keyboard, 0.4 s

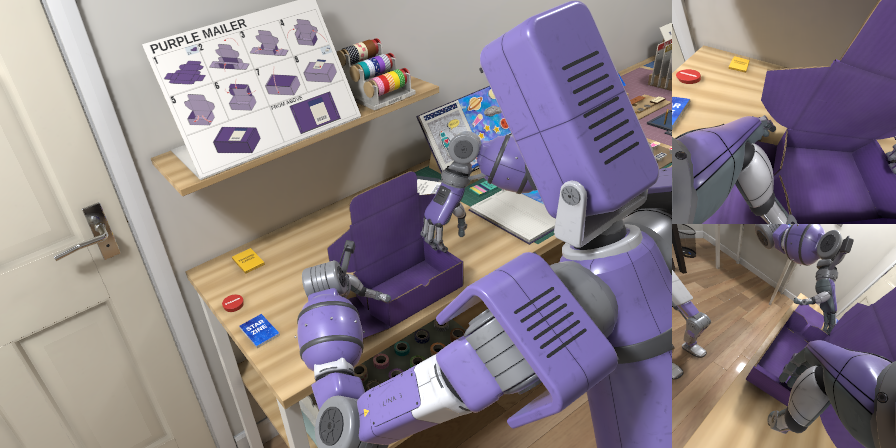R 171 840 1115, 19 98 8, -82 20 -54, 45, tips 15 17 124, 21 76 125, 4 77 126, -13 76 121. L -34 869 992, 70 66 28, 62 -35 -70, 96, tips 9 33 108, 21 -129 107, 4 -130 108, -12 -131 104. Base. Camera 1736, -7 56 82, 99 12 0

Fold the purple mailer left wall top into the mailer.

R> a45 r4 s31 i2 j1 middle 0 -11 -2 L> a7 r15 s59 e15 j12 thumb 2 1 0
